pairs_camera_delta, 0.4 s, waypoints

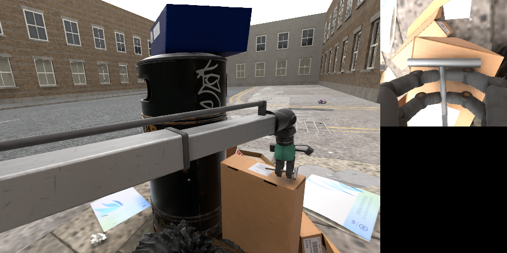R 386 191 754, 23 89 39, -54 45 -71, 4, tips 18 -11 130, 18 9 130, -18 10 129, -18 -10 130. Camera 951, -4 -97 -24

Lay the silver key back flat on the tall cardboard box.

position x=+1 y=+0 z=-1 rotation rx=-0.4 ry=+0.9 rz=+0.5 grip=-4 thumb thumb_x=+0 thumb_y=+6 thumb_z=-3 index index_x=+2 index_y=-11 index_z=-6 middle middle_x=+2 middle_y=-11 middle_z=-6 ring ring_x=+2 ring_y=+12 ring_z=-7
